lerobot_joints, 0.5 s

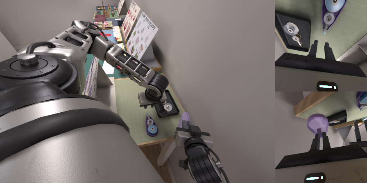R joints 20 11 -68 104 -12 -49 40, 399 129 88, 66 58 -47, -66 75 0, 11. L joints 77 65 -110 125 53 -80 134, 343 307 71, 14 27 -95, -90 43 -1, 24. Torso joints 469. Base. Head 53 47. Camera 88 63 542, 42 55 -73, 80 -61 0
{"right_j1.pos": 20.3, "right_j2.pos": 10.6, "right_j3.pos": -67.6, "right_j4.pos": 104.1, "right_j5.pos": -12.4, "right_j6.pos": -48.9, "right_j7.pos": 40.2, "right_grip.pos": 10, "left_j1.pos": 77.1, "left_j2.pos": 65.0, "left_j3.pos": -109.5, "left_j4.pos": 124.7, "left_j5.pos": 52.7, "left_j6.pos": -79.5, "left_j7.pos": 133.7, "left_grip.pos": 22, "t1.pos": 468.6, "forward.pos": 0.0, "left.pos": 0.0, "turn_left.pos": 0.0, "pan.pos": 52.8, "tilt.pos": 46.6}

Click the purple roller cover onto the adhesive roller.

{"right_j1.pos": 33.9, "right_j2.pos": -7.4, "right_j3.pos": -74.6, "right_j4.pos": 93.8, "right_j5.pos": 17.1, "right_j6.pos": -72.2, "right_j7.pos": 23.5, "right_grip.pos": 0, "left_j1.pos": 82.6, "left_j2.pos": 70.6, "left_j3.pos": -108.5, "left_j4.pos": 107.3, "left_j5.pos": 61.4, "left_j6.pos": -71.3, "left_j7.pos": 110.5, "left_grip.pos": 22, "t1.pos": 468.9, "forward.pos": 0.0, "left.pos": 0.0, "turn_left.pos": 0.0, "pan.pos": 52.7, "tilt.pos": 46.6}
